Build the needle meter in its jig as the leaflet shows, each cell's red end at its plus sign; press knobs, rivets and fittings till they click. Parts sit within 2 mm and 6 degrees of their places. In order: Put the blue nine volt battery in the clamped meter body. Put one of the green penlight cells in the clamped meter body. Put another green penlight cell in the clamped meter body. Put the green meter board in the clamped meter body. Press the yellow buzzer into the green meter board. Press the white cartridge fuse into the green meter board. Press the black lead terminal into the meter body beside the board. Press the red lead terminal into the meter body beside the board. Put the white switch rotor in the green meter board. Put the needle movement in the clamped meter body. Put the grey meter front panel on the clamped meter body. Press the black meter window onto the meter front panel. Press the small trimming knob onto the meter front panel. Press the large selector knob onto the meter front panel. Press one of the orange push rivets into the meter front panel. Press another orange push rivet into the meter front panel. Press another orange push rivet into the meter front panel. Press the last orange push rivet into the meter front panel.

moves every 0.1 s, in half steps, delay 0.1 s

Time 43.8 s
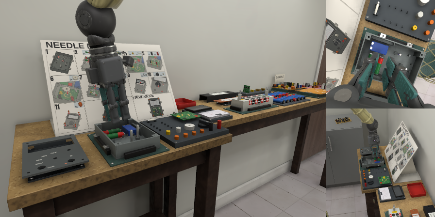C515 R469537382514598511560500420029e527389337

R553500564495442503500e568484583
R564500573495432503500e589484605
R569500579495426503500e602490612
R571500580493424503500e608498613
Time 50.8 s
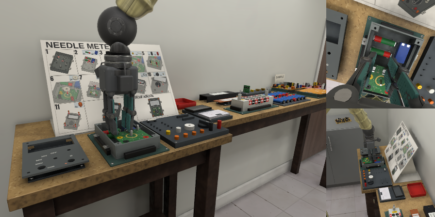C515 R471543376497600504583501556029e550393375

R498514500
R500510500
hold
hold
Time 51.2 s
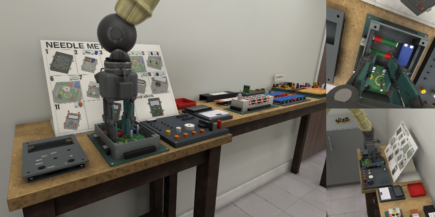C515 R470546376497600504583500556029e547394374

hold
hold
R500502498500500500510
R500502500500500500506
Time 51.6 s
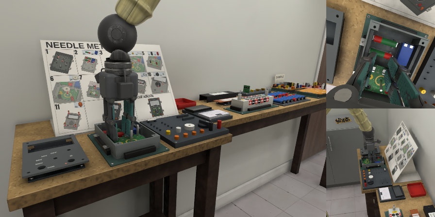C515 R471546376497600504583500556029e547394374

R500502500
hold
R500492500
R500472500
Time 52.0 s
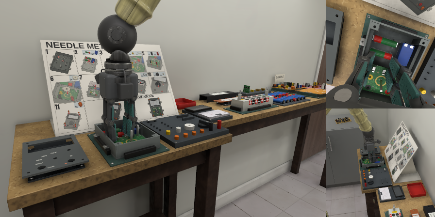C515 R471546376497600504583500556035e547394374

R500462498
R500460498
R498470500
hold
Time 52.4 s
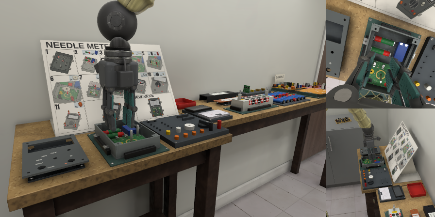C515 R471539375496600504583501556035e551391373

R500498500
hold
hold
R517494507502502502485e516492503
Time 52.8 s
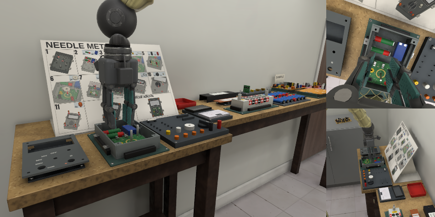C515 R471538376497600504583500556035e552390373

R536492517504504503500e529482499
R564492528506508503500e539470487
R585496534509510506500e543462475
R593500537509510506500e542460469
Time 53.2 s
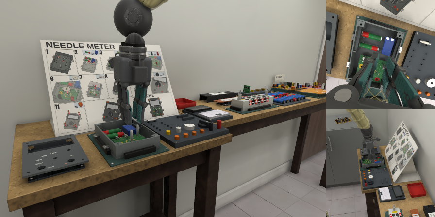C515 R481537380494600508585501552020e557387372

R591504539509510504500e531466465
R572510531508508503500e512476468
R549514521506506501500e496486475
R526514513504504501500e487496483
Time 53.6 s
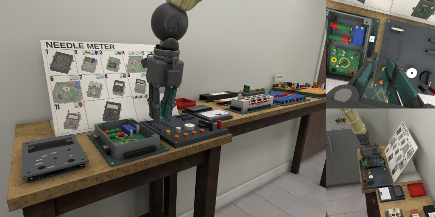C515 R498538387491599514588502547020e564380366

R511514506e486500489
R506510501e487502494
R502506498e491502496
Re496500499
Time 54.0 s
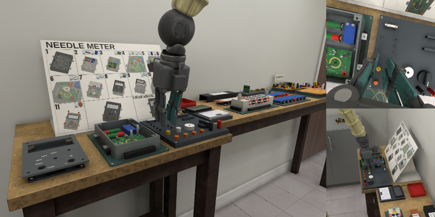C515 R501541389491598515589501546020e562379363

hold
hold
hold
R500514500502500500500
R500526500
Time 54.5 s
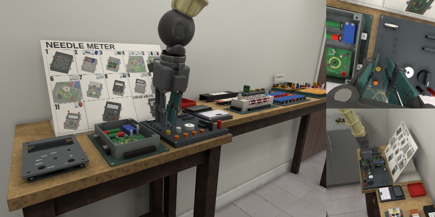C515 R501541389491598515589501546020e562379363

R498526500
R498518500e482510501
R500510500
R500504500
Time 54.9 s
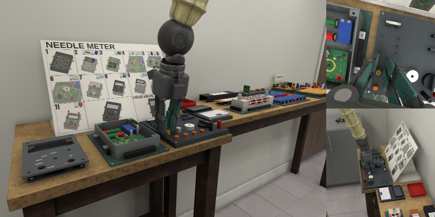C515 R500547389491598516589501546020e555382362

R500502500
hold
hold
hold
R500498498500500498480
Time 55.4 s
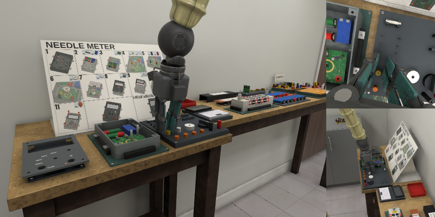C515 R500547389491598516589501546020e555382362

hold
hold
hold
R498490500
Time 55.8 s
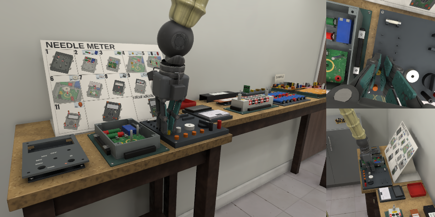C515 R501547389492598516589500546011e555382362

R498470500
R494450497
R490438490
R467440478e541480495
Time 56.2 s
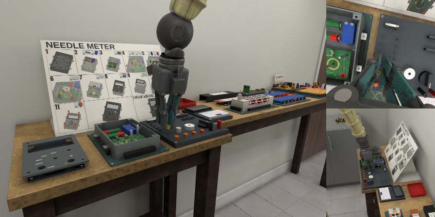C515 R500541388492598516589500546011e560379362

R442454461e508490489
R424474450e471500479
R417492444e448508474
R416508446e438516475
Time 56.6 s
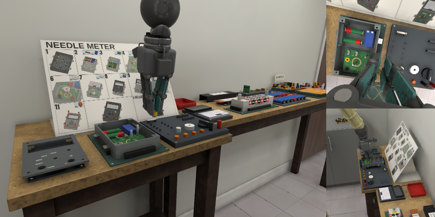C515 R489531381492598516589500546011e562377359

R424522450e429522475
R440534459e435524478
R462536475e448522485
R484532489e465518492
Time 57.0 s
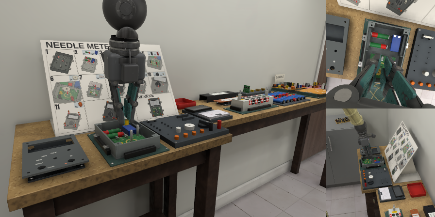C515 R473535370492598516589499546011e548381353

R494522497e480510496
R500512500e490506500
R500506500
hold
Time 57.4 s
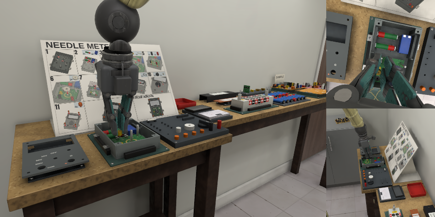C515 R471540369492598516589500546011e543384352

hold
R500500500
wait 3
R500504498500498502500
R500510498
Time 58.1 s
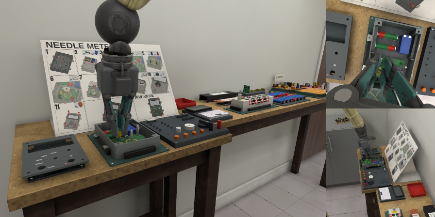C515 R471541369492598516589500546011e542384352

R500514500
R500516500
R500516498
R500514498
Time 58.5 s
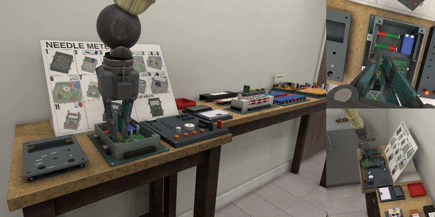C515 R471543369491598516588501547011e540385352

R500508500
hold
hold
hold
